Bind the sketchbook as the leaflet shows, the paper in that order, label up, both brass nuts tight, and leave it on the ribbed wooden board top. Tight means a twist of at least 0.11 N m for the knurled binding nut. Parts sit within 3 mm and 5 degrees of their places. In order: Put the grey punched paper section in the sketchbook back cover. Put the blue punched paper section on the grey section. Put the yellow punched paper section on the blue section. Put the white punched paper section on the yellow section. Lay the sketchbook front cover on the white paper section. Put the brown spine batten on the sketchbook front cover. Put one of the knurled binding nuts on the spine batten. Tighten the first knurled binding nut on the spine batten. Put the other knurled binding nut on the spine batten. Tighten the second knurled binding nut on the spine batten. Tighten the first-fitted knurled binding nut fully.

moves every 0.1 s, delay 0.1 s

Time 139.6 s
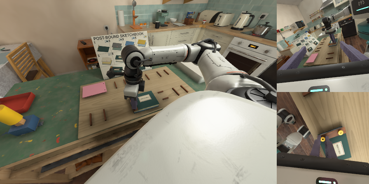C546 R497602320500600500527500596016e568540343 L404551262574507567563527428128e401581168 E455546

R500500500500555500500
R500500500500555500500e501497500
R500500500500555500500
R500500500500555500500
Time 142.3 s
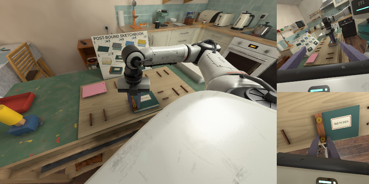C546 R497602320500600500599500511027e568541343 L404551262574507567563527428128e401581168 E455546

R500500500500446500500
R500500500500446500500
R500500500500445500500
R500500500500445501500e500497499
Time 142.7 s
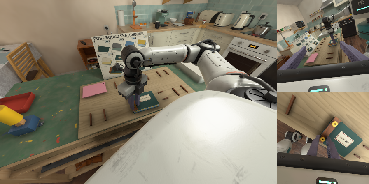C546 R497602320501600500559500581027e568541343 L404552262574507567563527428128e401581168 E455546

R500500500500445501500
R500500500500446500500
R500500500500446500500
R500500500500445500500
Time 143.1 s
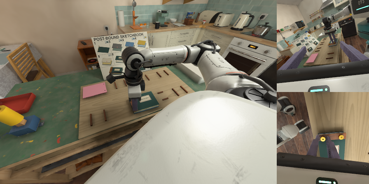C546 R497603320500600500480500598027e568542343 L404552262574507567563527428128e401581168 E455546

R501500500500445500500
R500500500500445500500
R500500500500446500500e499498500
R500500500500446500500
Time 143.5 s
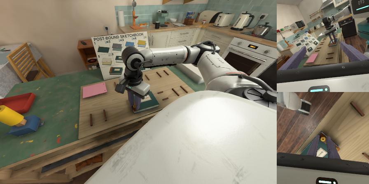C546 R497603320500600500414500551027e568542343 L404552262574507567563527428128e401581168 E455546

R500499500500445500500
R500500500500445500500
R500500500500446500500
R500500500500446500500e499498500
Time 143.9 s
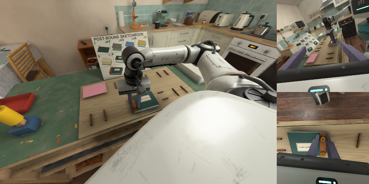C546 R497603320500600500405500470027e568542343 L404552262574507567563527428128e401581168 E455546

R500500500500445500500
R500500501500445500500
R500500500500445500500
R500500500500446500500
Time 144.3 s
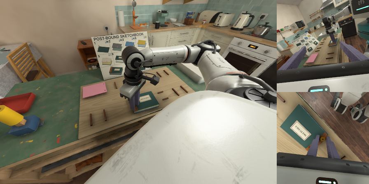C546 R497602320500600500458500409027e568542343 L404552262574507567563527428128e401581168 E455546

R500500500501458500500e498497500
R500500500501480500500
R500500500500495500500
hold
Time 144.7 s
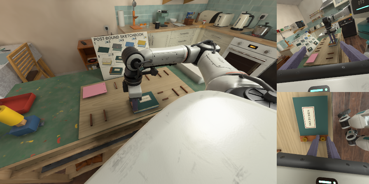C546 R497603320500600500515500401027e568542343 L404553262574507567563527428128e401581168 E455546

R500500500500501500473
hold
R500500500500500500500
hold
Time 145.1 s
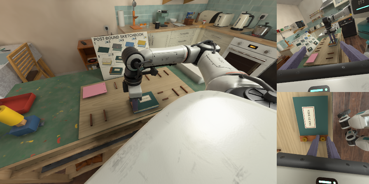C546 R497603320500600500515500401027e568542343 L404553262574507567563527428128e401582168 E455546

hold
hold
R500500500500512500500
R500500500500534500500
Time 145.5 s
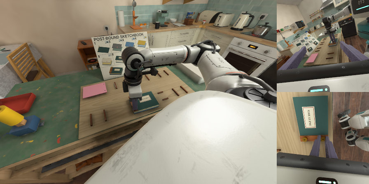C546 R497603320500600500513500401017e568542343 L404553262574507567563527428128e401582168 E455546

R500500500500550500500
R500500500500554500500
R500500500500554500500
R500500500500555500500e499498500
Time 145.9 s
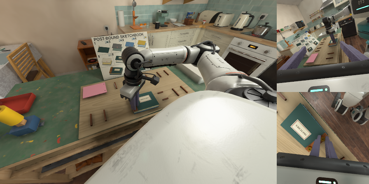C546 R497603320500600500444500417017e568542343 L404553262574507567563527428128e401582168 E455546

R500500500500555500500
R500500500500555500500
R500500500500555500500
R500500500500554500500e502498501
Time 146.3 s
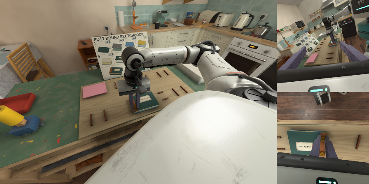C546 R497603320500600500401500487017e568542343 L404553262574507567563527428128e401581168 E455546

R500500500500554500500
R500500500500555500500
R500500500500555500500
R500500500500555500500
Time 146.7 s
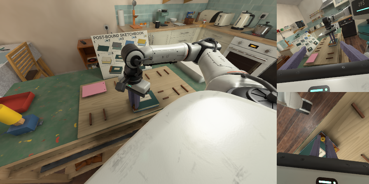C546 R497601320500600500423500564017e568540343 L404550262574507567563527428128e400581169 E455546

R500500500500555500500
R500500500500554500500e502498500
R501500500500554500500
R501500500500555500500
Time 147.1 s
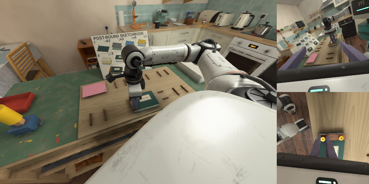C546 R497602320500600500496500600017e568541343 L404551262574507567563527428128e401581168 E455546

R500500500500555500500
R500500500500555500500e499497500
R500500500500555500500
R500500500500554500500
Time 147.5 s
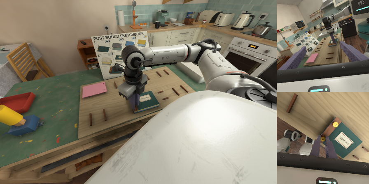C546 R497602320500600500572500570017e568541343 L404551262574507567563527428128e401581168 E455546

R500500500500554500500
R500500500500555500500
R500500500500555500500
R500500500500555500500e499498500
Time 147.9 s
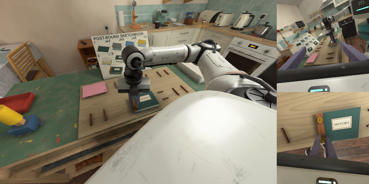C546 R497602320500600500600500494017e568541343 L404551262574507567563527428128e401581168 E455546

R500500500500555500500
R500500500500554500500
R500500500500542500500
R500500500500520500500
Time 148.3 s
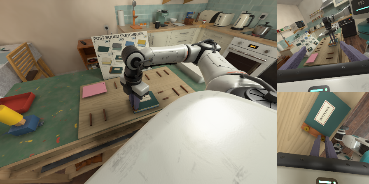C546 R497602320500600500565500424017e568541343 L404551262574507567563527428128e401581168 E455546

R500500500500505500500
hold
hold
R500500500500500500510
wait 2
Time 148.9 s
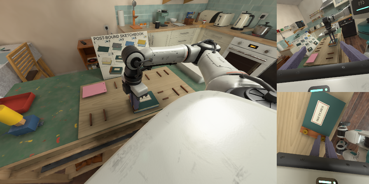C546 R497602320500600500557500418017e568541343 L404551262574507567563527428128e401581168 E455546

hold
R500500500500487500500
R500500500500465500500
R500500500500451500500e500498500
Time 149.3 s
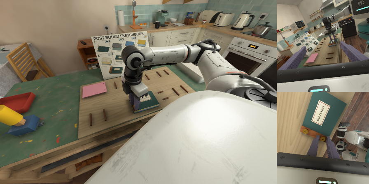C546 R497602320500600500563500422027e568541343 L404551262574507567563527428128e401581168 E455546

R500500500500446500500
R500500500500445500500
R500500500500445500500
R500500500500446500500
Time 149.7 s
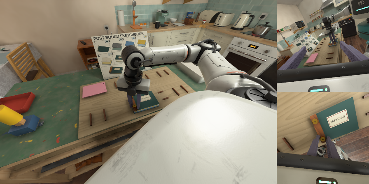C546 R497602320500600500600500490027e568541343 L404551262574507567563527428128e401581168 E455546

R500500500500446500500e500498500
R500500500500445500500
R500500500500445500500
R500500500500445500500
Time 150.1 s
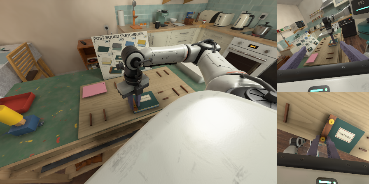C546 R497602320500600500574500567027e568541343 L404551262574507567563527428128e401581168 E455546

R500500500500445500500
R500500500500446500500e500498500
R500500500500446500500
R500500500500445500500
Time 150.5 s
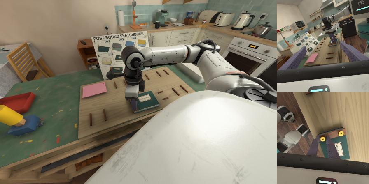C546 R497602320500600500501500600027e568541343 L404551262574507567563527428128e401581168 E455546

R500500500500445500500
R500500500500446500500
R500500500500446500500e501497500
R500500500500445500500
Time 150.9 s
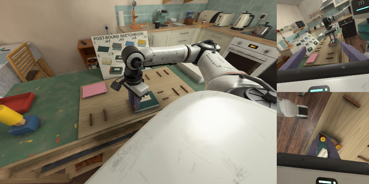C546 R497602320500600500426500568027e568541343 L404551262574507567563527428128e401581168 E455546

R500500500500445500500
R500500500500446499500
R500500500500446499500
R500500500500445500500
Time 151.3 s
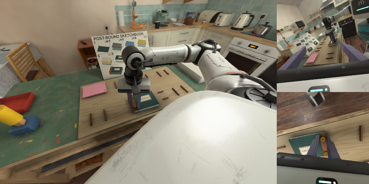C546 R497602320500600500400500491027e568541343 L404551262574507567563527428128e401581168 E455546

R500500500500445500500e500498500
R500500500500445500500
R500500500500445500500
R500500500500446500500
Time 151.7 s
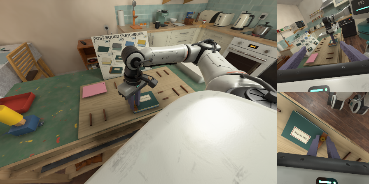C546 R497602320500600500440500420027e568541343 L404551262574507567563527428128e401581168 E455546

R500500500500446500500
R500500500500458500500e499498500
R500500500500480500500
R500500501500495500500
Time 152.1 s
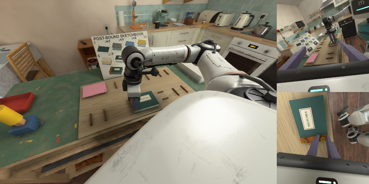C546 R497602320500600500511500401027e568541343 L404551262574507567563527428128e401581168 E455546

hold
R500500500500500500473
hold
hold
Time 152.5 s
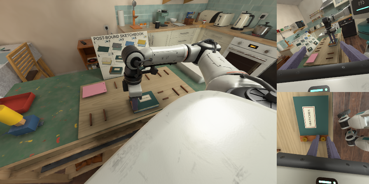C546 R497602321500600500516500401027e568541343 L404551262574507567563527428128e401581168 E455546

hold
hold
hold
R500500500500513500500
R500500500500535500500
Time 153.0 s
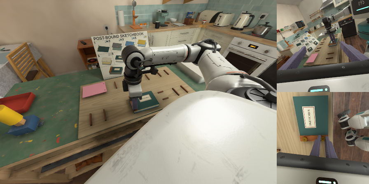C546 R497602320500600500516500401016e568541343 L404551262574507567563527428128e401581168 E455546

R500500500500550500500
R500500500500554500500
R500500500500554500500e500498500
R500500500500554500500
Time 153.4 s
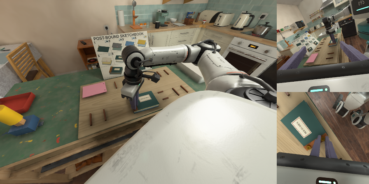C546 R497602320500600500452500412016e568541343 L404551262574507567563527428128e401581168 E455546

R500500500500555500500
R500500500500555500500
R500500500500555500500
R500500500500555500500e498496500
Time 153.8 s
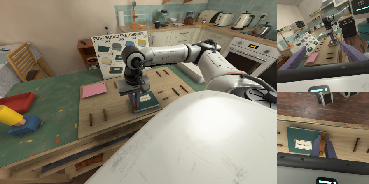C546 R497602320500600500403500476016e568541343 L404551262574507567563527428128e401581168 E455546

R500500500500554500500
R500500500500554500500
R500500500500555500500
R500500500500555500500
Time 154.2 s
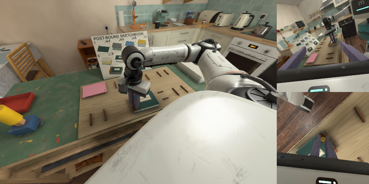C546 R497602321500600500417500556016e568540343 L404551262574507567563527428128e401581168 E455546

R500500500500555500500
R500500500500555500500
R500500500500554500500e500499500
R500500500500554500500
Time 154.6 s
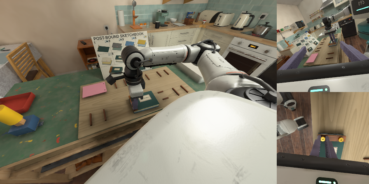C546 R497602320500600500486500599016e568541343 L404551262574507567563527428128e401581168 E455546

R500500500500555500500
R500500500500555500500e500498500
R500500500500555500500
R500500500500555500500
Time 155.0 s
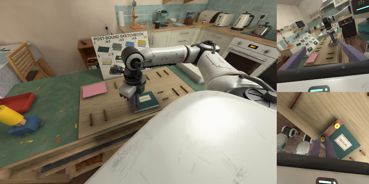C546 R497603320500600500564500577016e568541343 L404552262574507567563527428128e401581168 E455546

R500500500500554500500
R500500500500554500500
R500500500500555500500e500499500
R500500500500555500500
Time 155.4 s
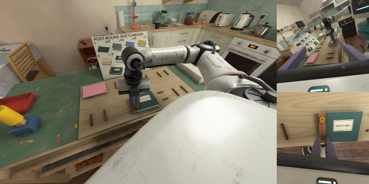C546 R497603320500600500600500505016e568542343 L404552262574507567563527428128e401581168 E455546

R500500500500555500500
R500500500500555500500
R500500500500542500500
R500500500500520500500
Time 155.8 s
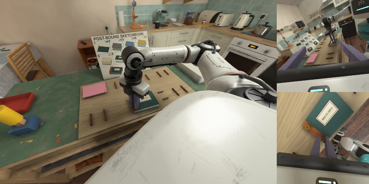C546 R497602320500600500570500429016e568542343 L404552262574507567563527428128e401581168 E455546

hold
hold
R500500500500500500511
hold
hold
